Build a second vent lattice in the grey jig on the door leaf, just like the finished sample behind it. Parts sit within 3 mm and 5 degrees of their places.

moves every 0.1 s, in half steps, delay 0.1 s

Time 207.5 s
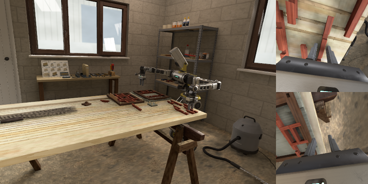C515 R519620794499600500449500586040e555577856 L634639634500600500586500551019e700581664

hold
L500494500
L500474500e502506500
L497450503e500508500
L480432519e489504490
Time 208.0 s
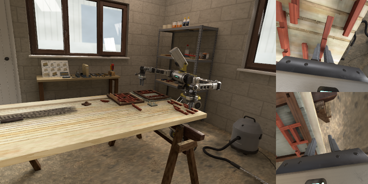C515 R519620794499600500449500586040e555577856 L634636634500600500586500551013e700581664

L458428539500500500500e475500481
L440448556e458500473
L426474568
L419490573
L420498575
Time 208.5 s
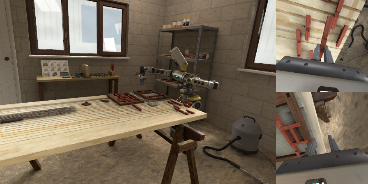C515 R519620794499600500449500586040e555577856 L617622649500600500586500551013e688581657

L420500575
L420500575
L418500576
L420502575
L420500575
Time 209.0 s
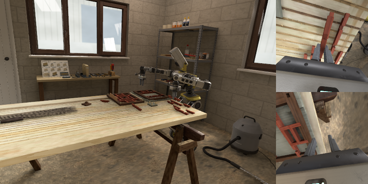C515 R519620794499600500449500586040e555577856 L598622667500600500586500551013e669580651

Re500502500 L419500573e395492501
L419500573e395488509
L420500575
L420500575
L420500575
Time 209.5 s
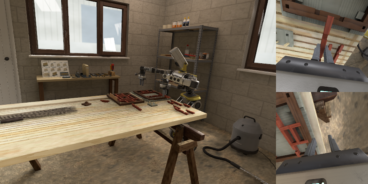C515 R519620794499600500449500586040e555577856 L576622688501600500586500551013e640579652

L420500575
L420500575
L419500573
L419500573
L419502573
